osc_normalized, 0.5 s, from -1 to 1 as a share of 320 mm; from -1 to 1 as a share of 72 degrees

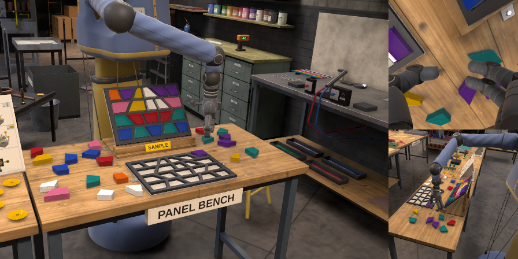R 739 -75 67, 0 0 -100, -67 75 0, 45, tips 0 -35 159, 15 33 160, -15 33 160. Base. Camera 1918 -1290 693, -68 65 -34, 68 74 6

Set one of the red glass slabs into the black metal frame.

[-0.322, 0.273, -0.018, 0.006, -0.003, -0.459, 0.40, 0.000, 0.000, 0.000, 0.000, 0.000, 0.000, 0.000, 0.000, 0.000, 0.000, 0.000, 0.000]
